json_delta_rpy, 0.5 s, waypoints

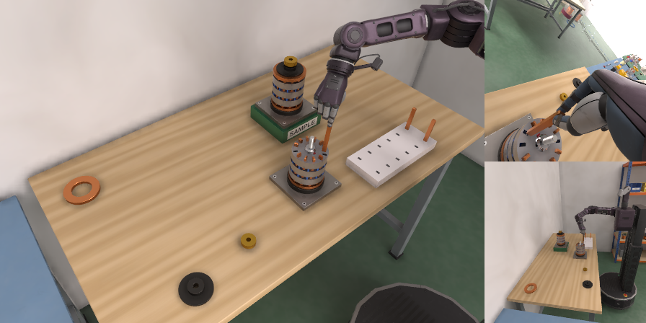R 460 169 250, -4 5 -100, -44 90 6, 0, tips 13 31 104, 14 44 106, 6 38 52, -8 34 48, -18 34 44. Base. Camera -10 799 891, 55 -42 -72, -61 -79 0

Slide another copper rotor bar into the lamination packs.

{"arm": {"position": {"x": 0.5, "y": -0.3, "z": -2.7}, "rotation": {"roll": 0.0, "pitch": -0.1, "yaw": -0.1}, "thumb": {"thumb_x": 2.5, "thumb_y": 14.2, "thumb_z": -5.1}, "index": {"index_x": 3.0, "index_y": -15.3, "index_z": -6.4}, "middle": {"middle_x": 0.0, "middle_y": -0.5, "middle_z": 0.7}, "ring": {"ring_x": -0.1, "ring_y": -0.3, "ring_z": 0.5}, "little": {"little_x": 0.3, "little_y": 0.0, "little_z": 0.0}}, "base": {"forward": 0.0, "left": -0.1, "turn_left": 0.0}}
